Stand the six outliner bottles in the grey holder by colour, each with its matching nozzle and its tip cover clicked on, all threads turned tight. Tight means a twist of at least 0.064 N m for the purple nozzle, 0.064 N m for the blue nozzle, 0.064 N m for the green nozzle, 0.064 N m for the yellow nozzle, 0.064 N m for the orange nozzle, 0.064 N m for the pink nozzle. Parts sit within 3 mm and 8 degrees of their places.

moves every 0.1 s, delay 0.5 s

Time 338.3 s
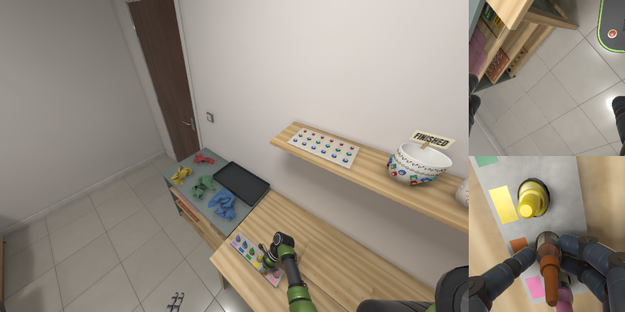C540 R544752315503600503579496562020t500481645i512519647m488518647e553662245 L444708262503588548495548412126t500575645i512426647m488426647e437628168

hold
Ri500489496m500489496
hold
hold
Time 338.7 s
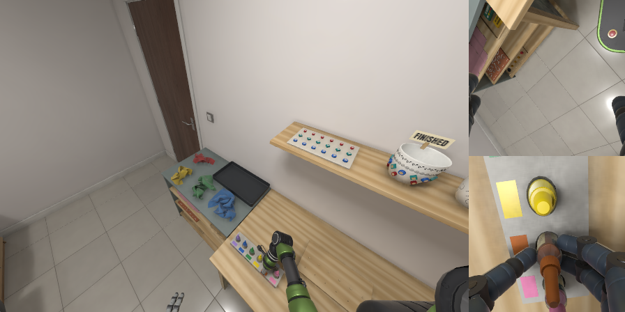C540 R544752315503600504568496573017t500483645i512518647m488517647e553662246 L444708262503588548495548412126t500575645i512426647m488426647e437628168

R500499500t500505498i500494498m500495498
Rt500501500i500500501m500500501
R500498500t500499500i500502500m500502500
R500496500t500497500i500503500m500503500
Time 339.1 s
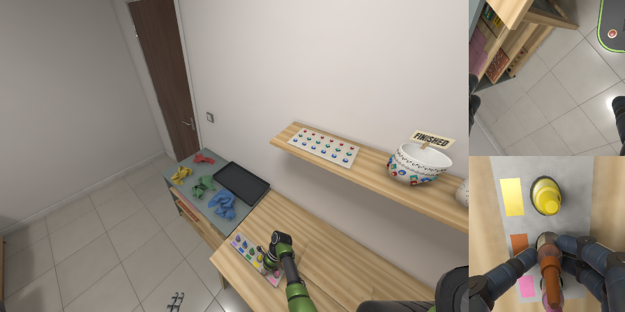C540 R544752315502600504566496575016t500484645i512518646m488516646e553662247 L444708262503588548495548412126t500575645i512426647m488426647e437628167

R500487499t500496499i500504499m500503499
R500474500t500492500i500507500m500508500
R500458499t500484501i500515500m500516500
R501446500501503500500t500478501i500521500m500522500
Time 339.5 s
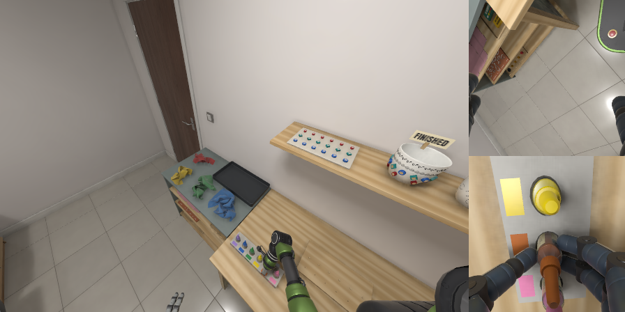C540 R544752315502600503566496575018t500483645i512519647m488517647e553662247 L444708262503588548495548412126t500575645i512426647m488426647e437628167

R504444500500520500500i500516500
R508447501499540500500
R515457502499555500500t500496500
R521466503499563500500t500498500
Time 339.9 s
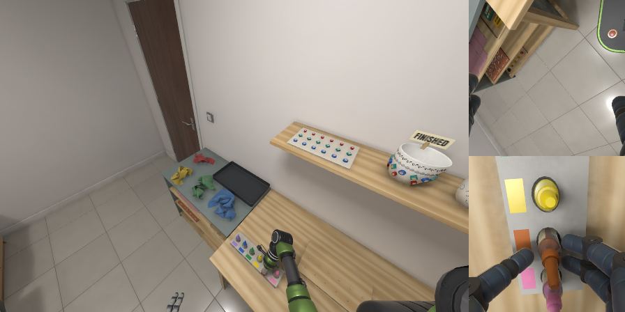C540 R544747315502600504566496575030t500477645i512524646m488523647e553662246 L444708262503588548495548412126t500575645i512426647m488426647e437628167

R526475503499567500500i500501500
R528480504500568500500
R530484504500568500500
R530486504501568500500
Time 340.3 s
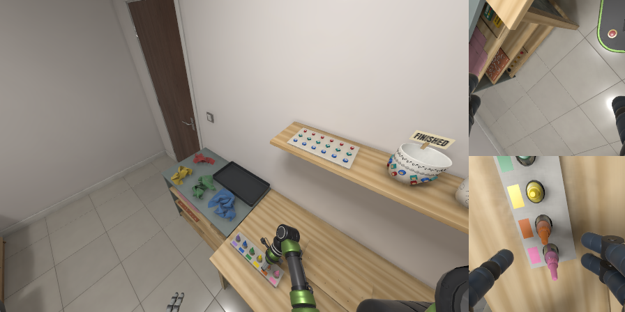C540 R546729316504600503586495551068t500457645i512542647m488542646e552662238 L444708262503588548495548412126t500575645i512426647m488426647e437628168

R532487505501568500500
R533488505501567500500
R535488505501566500500
R536489505501563500500
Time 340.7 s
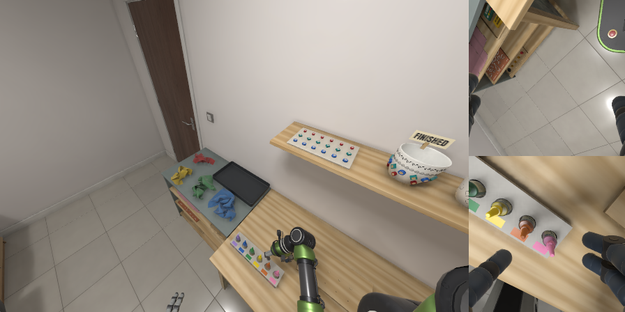C540 R555722317505600498598495480070t500456645i512543647m488543646e550662230 L444708262503588548495548412126t500575645i512426647m488426647e437628168

R533490504501554499500
R528491504501543499500
R519494503501527499500
R511496502500514499500
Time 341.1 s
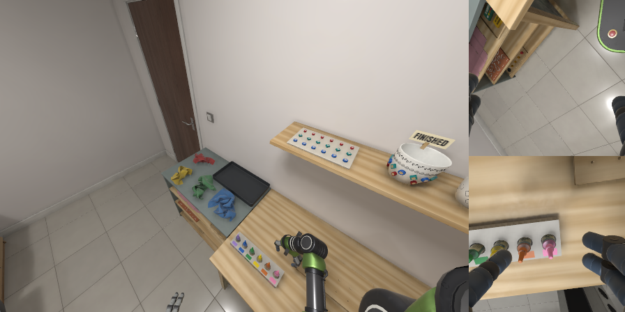C540 R564718318503600496566495425070t500456645i512543647m488543646e547661226 L444708262503588548495548412126t500575645i512426647m488426647e437628168

hold
hold
hold
hold
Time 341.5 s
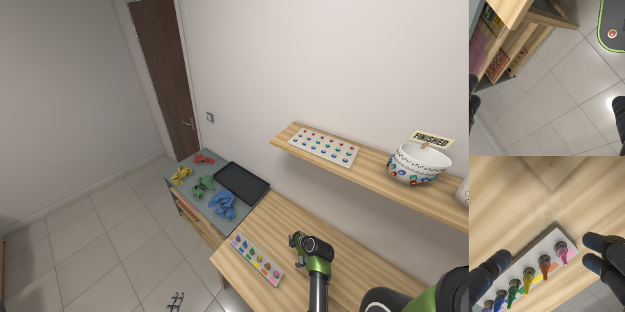C540 R574715319500600496511496401070t500456645i512543647m488543646e545660224 L444708262503588548495548412126t500575645i512426647m488426647e437628168

hold
hold
hold
hold
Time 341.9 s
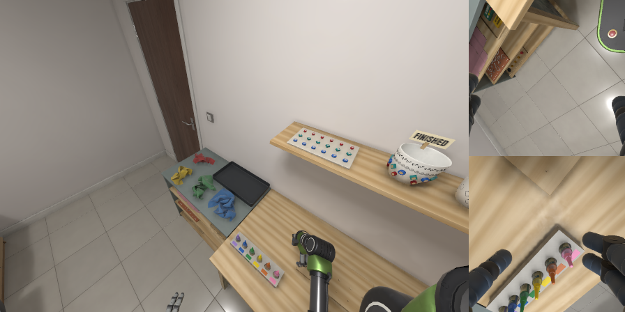C540 R576714319500600496506496400070t500456645i512543647m488543646e545660224 L444708262503588548495548412126t500575645i512426647m488426647e437628168

hold
hold
hold
hold
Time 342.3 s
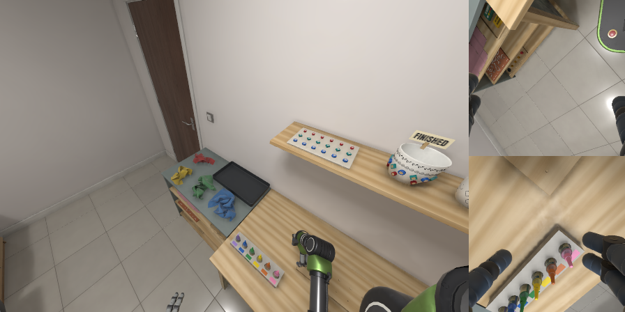C540 R576714319500600496506496400070t500456645i512543647m488543646e545660224 L444708262503588548495548412126t500575645i512426647m488426647e437628168

hold
hold
hold
hold
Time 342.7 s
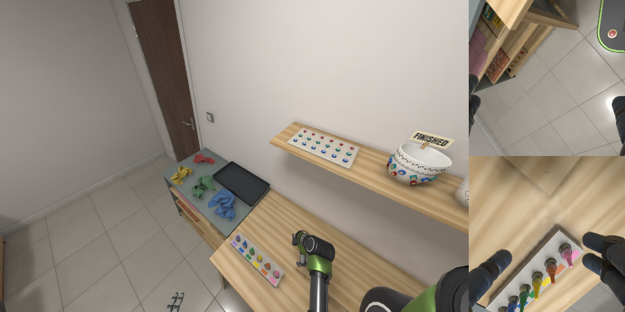C540 R576714319500600496506496400070t500456645i512543647m488543646e545660224 L444708262503588548495548412126t500575645i512426647m488426647e437628168

done
